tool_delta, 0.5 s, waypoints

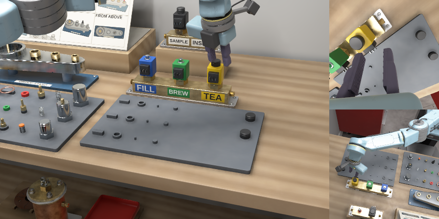R 122 370 885, 20 96 21, 72 0 -70, 31. Camera 496, -1 49 87, 100 3 0

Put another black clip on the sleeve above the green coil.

R426611530501494497500
